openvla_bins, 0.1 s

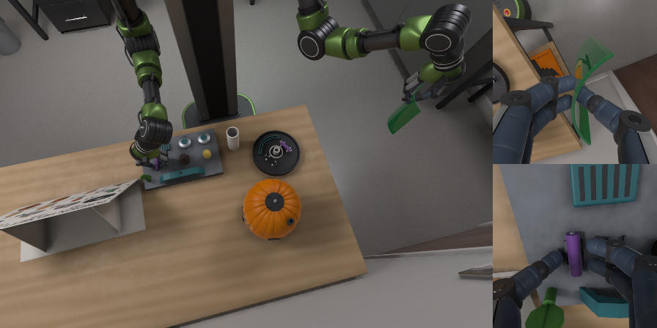R -333 -2 982, 0 35 93, 97 -22 9, 24, tips 0 -21 145, 12 20 146, -12 20 146. L 488 -195 784, -5 34 94, 96 29 -5, 0, tips 0 7 146, 12 -6 146, -12 -7 146. Base. Camera 959, 1 -36 -93

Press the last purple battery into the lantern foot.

128 128 128 128 128 128 50 128 128 128 128 128 128 128 128 128 128 128 128 128 128 128 0 128 128 128 128 128 128 128 128 128 128 128 128
